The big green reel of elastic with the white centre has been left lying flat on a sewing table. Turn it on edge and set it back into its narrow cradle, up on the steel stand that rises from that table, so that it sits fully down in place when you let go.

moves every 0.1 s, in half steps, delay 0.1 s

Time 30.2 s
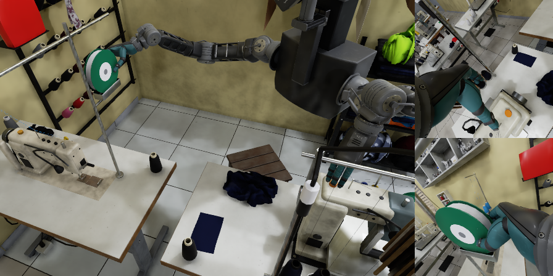C544 R400651511471552420405492529025t515526624i521566625m504565625r487564622e498677591 L594656382521595523563469571096t515512623i521394624m504394625r488393621e689621395

R500506500
hold
R500502500
hold
hold
R498500499502500501500t499528489i499485495m500492497r501495499
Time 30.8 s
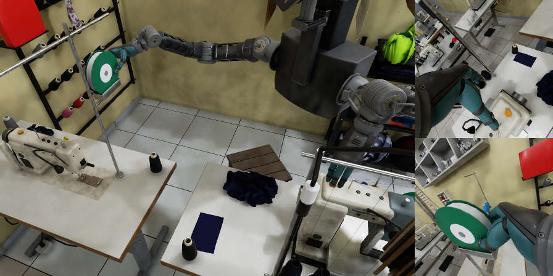C544 R400653511471551419405491529025t515526624i521566625m504565625r487564622e499677591 L594656382521595523563469571096t515512623i521394624m504394625r488393621e689621395

Rt499510498i500495499m500497500r500498500
R500500500500500500500t500499500i500501500m500501500r500501500
Rt500497500i500503500m500503500r500503500
Rt500496500i500505500m500505500r500505499
Rt500485499i500517499m500516499r500516500
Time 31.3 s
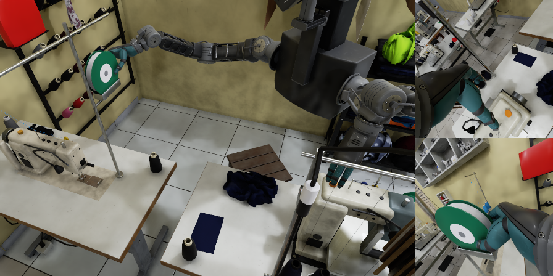C544 R400653511471552420405491529032t515523624i521570625m504569626r487567622e499677591 L594656382521595523563469571096t515512623i521394624m504394625r488393621e689621395

Rt500488500i500513500m500513500r500515500
Rt500493500i500507500
Rm500502500
Rt500501500i500499500
R501500503e504494509
R507498519
